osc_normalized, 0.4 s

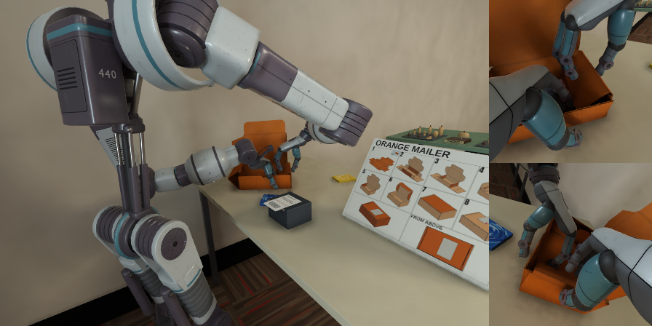R 669 -146 80, -2 13 -99, -27 95 13, 37, tips 22 28 153, 30 86 155, 6 85 154. L 582 -118 30, 16 -39 -91, -91 -41 1, 49, tips 21 -23 153, 30 -92 155, 6 -94 155. Base. Camera -433 -581 481, 81 50 -29, 50 -86 -9

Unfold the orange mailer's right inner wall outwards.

[-0.006, 0.011, -0.039, -0.093, 0.001, 0.098, 0.67, -0.005, 0.014, -0.003, 0.000, 0.000, 0.000, 0.000, 0.000, 0.000, -0.029, 0.080, 0.062, 0.000, 0.000, 0.000, 0.19, 0.000, 0.000, 0.000, -0.004, -0.007, -0.001, 0.000, 0.000, 0.000, 0.000, 0.000, 0.000]
